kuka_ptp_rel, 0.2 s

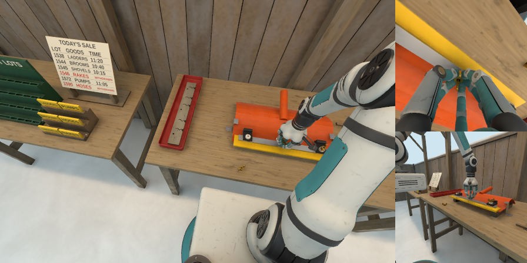R joints 16 27 121 0 32 -90, 484 -118 89, 0 0 -100, 27 96 0, 10, tips 0 -18 146, 11 -4 147, 6 8 148, -6 10 147, -18 -5 146. Torso joints 751. Base. Camera 10 200 833, 52 10 -85, 20 -98 0

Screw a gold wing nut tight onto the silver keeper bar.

PTP_REL {A1 -0.12, A2 0.18, A3 -0.32, A4 -0.02, A5 0.05, A6 21.84}
GRIP(0.0)
